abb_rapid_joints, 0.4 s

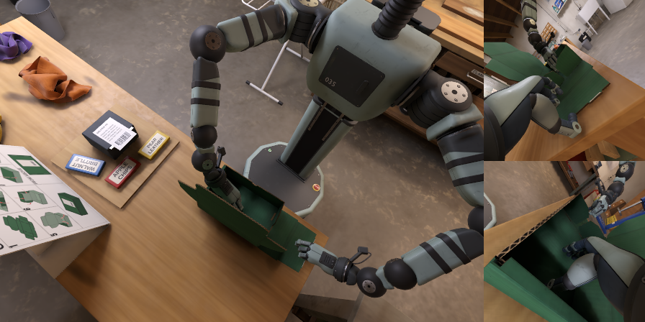R joints 94 23 49 79 16 -27 -117, 512 -60 14, 8 1 -100, -10 100 1, 71, tips 12 -3 105, 17 82 106, 3 81 105, -11 83 102. L joints 81 58 62 83 13 -42 -127, 474 224 16, 6 -33 -94, -17 93 -34, 29, tips 13 -11 91, 13 -68 91, 5 -37 62, -8 -34 56. Torso joints 764. Base. Camera 726 71 805, -40 -22 -89, -65 75 11
T_ROB_R: MoveAbsJ [94.1,23.0,48.9,78.9,15.7,-27.5,-116.6], vmax, fine, tool0;
T_ROB_R: g_MoveTo 71.2;
T_ROB_R: Set_thumb [12.4,-2.5,105.0];
T_ROB_R: Set_index [17.4,81.8,106.5];
T_ROB_R: Set_middle [3.2,80.7,104.9];
T_ROB_R: Set_ring [-10.6,83.3,102.2];
T_ROB_L: MoveAbsJ [80.9,58.2,62.0,83.4,12.6,-41.5,-127.2], vmax, fine, tool0;
T_ROB_L: g_MoveTo 28.6;
T_ROB_L: Set_thumb [13.5,-11.0,90.6];
T_ROB_L: Set_index [13.3,-67.7,91.4];
T_ROB_L: Set_middle [5.0,-36.8,62.4];
T_ROB_L: Set_ring [-8.3,-33.5,55.7];
Set_torso [764.0];
Set_base [0.0,0.0,0.0];

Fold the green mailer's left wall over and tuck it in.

T_ROB_R: MoveAbsJ [92.7,22.5,48.6,77.5,15.3,-27.8,-117.1], vmax, fine, tool0;
T_ROB_R: g_MoveTo 52.8;
T_ROB_R: Set_thumb [13.1,9.4,106.2];
T_ROB_R: Set_index [17.3,78.5,107.0];
T_ROB_R: Set_middle [3.2,79.0,105.2];
T_ROB_R: Set_ring [-10.6,83.1,102.3];
T_ROB_L: MoveAbsJ [79.8,57.2,62.0,81.9,11.7,-41.7,-127.1], vmax, fine, tool0;
T_ROB_L: g_MoveTo 28.7;
T_ROB_L: Set_thumb [13.2,-10.7,91.2];
T_ROB_L: Set_index [13.3,-68.0,91.4];
T_ROB_L: Set_middle [5.0,-36.4,62.3];
T_ROB_L: Set_ring [-8.3,-33.5,56.0];
